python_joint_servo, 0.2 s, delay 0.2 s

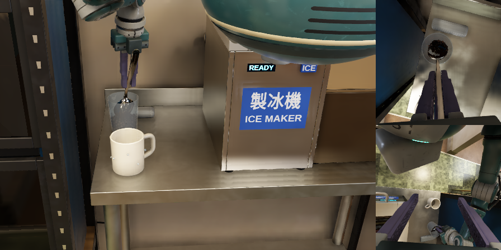R joints 88 0 -48 79 -75 110 -97, 256 68 484, -34 40 -85, 0 91 42, 80. L joints 59 28 -61 54 53 -76 -139, 469 252 166, 17 7 -98, 34 -94 0, 11. Torso joints 709. Camera -544 209 560, 89 -10 -45, -10 -100 2
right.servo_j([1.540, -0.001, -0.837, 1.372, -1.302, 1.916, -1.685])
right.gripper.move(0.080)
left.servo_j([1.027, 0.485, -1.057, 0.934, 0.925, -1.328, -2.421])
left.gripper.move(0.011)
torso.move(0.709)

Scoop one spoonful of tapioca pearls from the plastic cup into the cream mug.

left.servo_j([1.013, 0.456, -1.061, 0.867, 0.913, -1.276, -2.441])
left.gripper.move(0.000)
